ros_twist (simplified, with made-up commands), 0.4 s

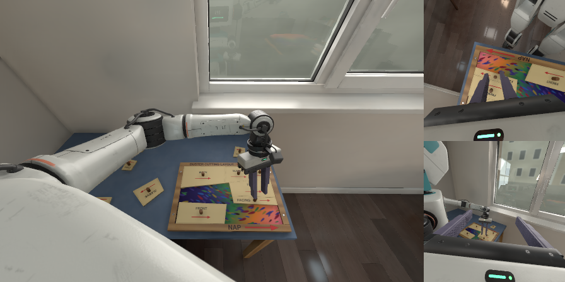R 254 -394 522, 58 80 -13, 80 -59 -8, 128. L 425 -11 88, -24 -27 -93, -74 67 0, 32. Base. Head 26 46. Camera 142 36 587, 63 31 -72, 44 -90 0

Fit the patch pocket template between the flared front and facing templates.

right_twist: {linear: {x: 0.000, y: 0.000, z: 0.000}, angular: {x: 0.00, y: 0.00, z: 0.00}}
right_gripper: {position: 0.128}
left_twist: {linear: {x: 0.001, y: 0.011, z: 0.002}, angular: {x: 0.00, y: 0.00, z: 0.01}}
left_gripper: {position: 0.032}
cmd_vel: {linear: {x: 0.000, y: 0.000}, angular: {z: 0.000}}
head: {pan: 0.00, tilt: 0.00}
